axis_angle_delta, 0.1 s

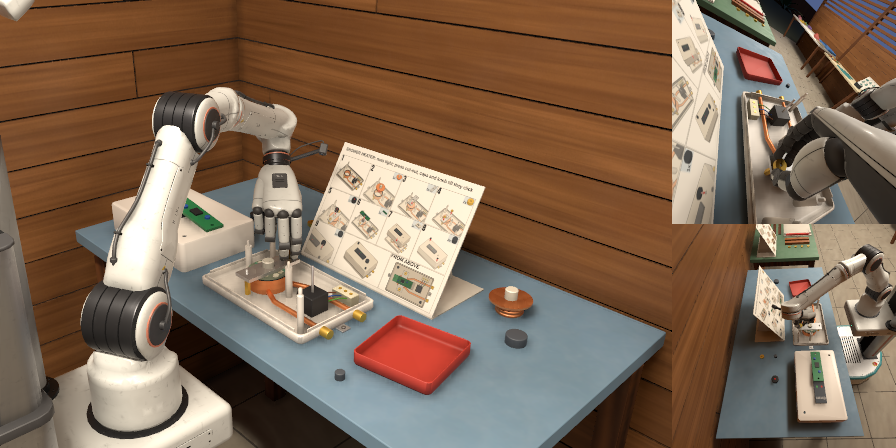R 556 176 75, 0 1 -100, -61 -79 -1, 14, tips 23 48 176, 33 84 178, 8 83 177, -14 57 89, -30 56 80. Base. Camera -384 -929 787, 64 65 -41, 72 -70 2

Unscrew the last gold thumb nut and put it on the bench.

position: 0.0 -0.1 0.0; rotation: -0.02 -0.01 1.00 26.7; gripper: 0.0; thumb: 0.0 2.2 -0.7; index: -0.2 -1.1 -0.4; middle: 0.0 -0.9 -0.4; ring: 0.0 0.0 -0.4; little: 0.0 0.1 -0.3
base: 0.0 0.0 0.0
